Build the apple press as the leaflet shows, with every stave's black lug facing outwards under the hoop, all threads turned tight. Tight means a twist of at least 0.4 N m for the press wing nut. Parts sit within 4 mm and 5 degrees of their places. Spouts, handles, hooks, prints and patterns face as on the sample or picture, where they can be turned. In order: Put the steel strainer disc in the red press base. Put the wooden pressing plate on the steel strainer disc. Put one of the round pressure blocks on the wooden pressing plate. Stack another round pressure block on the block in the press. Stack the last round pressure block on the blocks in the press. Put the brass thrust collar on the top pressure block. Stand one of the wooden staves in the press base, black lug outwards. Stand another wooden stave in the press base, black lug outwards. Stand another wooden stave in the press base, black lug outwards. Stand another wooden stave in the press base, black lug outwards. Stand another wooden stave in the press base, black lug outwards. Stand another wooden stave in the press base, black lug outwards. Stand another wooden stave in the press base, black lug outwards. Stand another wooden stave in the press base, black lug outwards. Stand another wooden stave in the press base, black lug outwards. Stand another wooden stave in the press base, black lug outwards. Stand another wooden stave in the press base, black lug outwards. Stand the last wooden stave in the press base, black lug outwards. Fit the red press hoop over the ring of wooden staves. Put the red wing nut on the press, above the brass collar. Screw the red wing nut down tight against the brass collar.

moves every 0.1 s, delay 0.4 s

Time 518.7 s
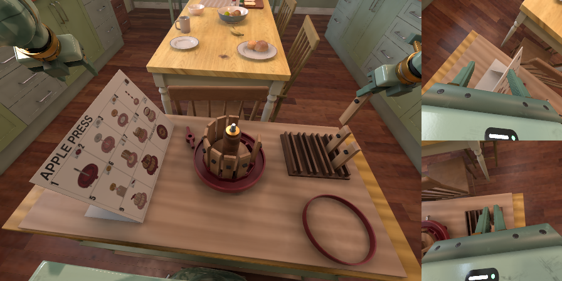C552 R619581365499586550600499503010e622549266 L408566363482582554595500531072e373534278 E507552

R476484490500481501500
R476484490500481501500
R476486490500481500500
R475487489500481500500e499493503
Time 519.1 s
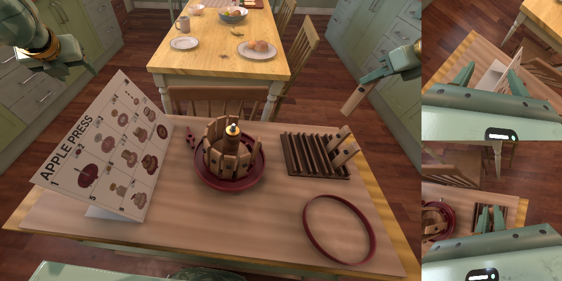C552 R610568361486587548595499530010e623544266 L408566363482582554595500531072e372534278 E507552

R474488488500481500500
R474488487500481500500
R472490487500480501500
R473491487500481501500
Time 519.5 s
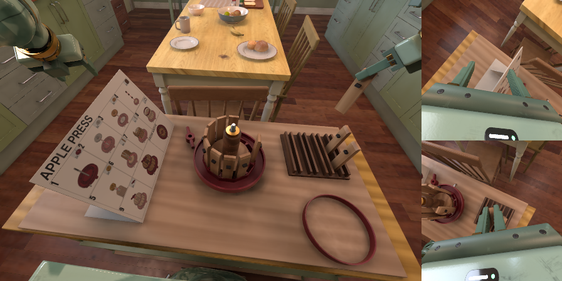C552 R599562357472587541581499558010e623541267 L408566363482582554595500531072e372534278 E507552

R472492487500481500500
R472492486500481500500
R472494486499481500500
R472495486499481500500
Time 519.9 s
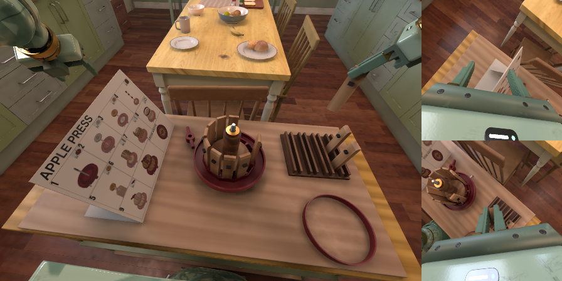C552 R589558352462586533564499577010e622540269 L409566363482582554595500531072e373534278 E507552

R471496486500481500500
R472497485500481500500
R472498485500481500500
R473499486500481500500
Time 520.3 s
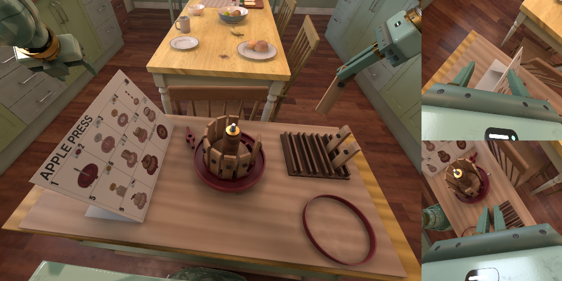C552 R575555346454587519537499593010e619539273 L408566363482582554595500531072e372534278 E507552

R473500486500481500500
R474501486500481501500
R475503486500481501500
R476504486500481500500
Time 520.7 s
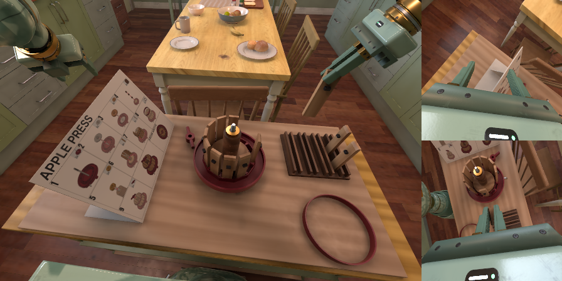C552 R563554340451587505510499600010e615539277 L408566363482582554595500531072e372534278 E507552

R476505487500481500500
R477506487500481500500
R479508487500481500500
R480509488500481500500
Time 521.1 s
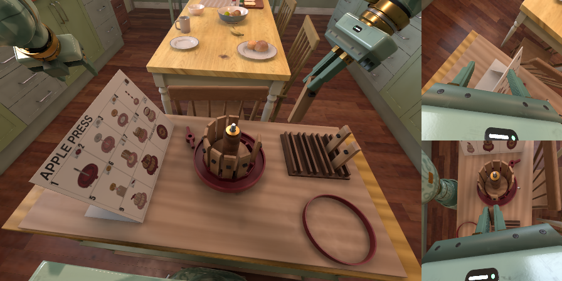C552 R552556334451587491481499598010e610539282 L408566363482582554595500531072e372534278 E507552

R481510489500481500500
R482512489500482500500
R482516489500482500500
R482522489500481500500
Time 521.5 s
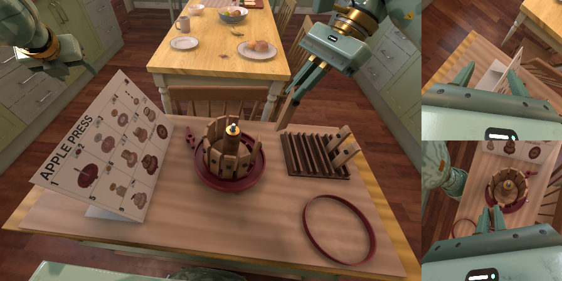C552 R543559329455587478454499589010e604540286 L408566363482582554595500531072e372534278 E507552

R483532490500483500500e484515507
R485540492500486500500e487521503
R491547494500492500500e490530499
R497550497500497500500e493536494
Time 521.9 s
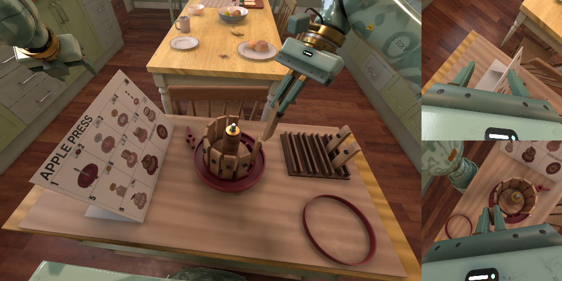C552 R535567325463587466432500573010e597543290 L408566363482582554595500531072e373534278 E507552

R500543499
R500534499501500500500
R500519500
R500508500
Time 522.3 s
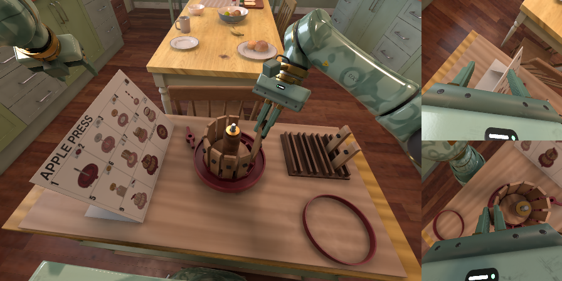C552 R531586323469586461422500563010e593555290 L409566363482582554595500531072e373534278 E507552

R500501500
hold
hold
R500504499
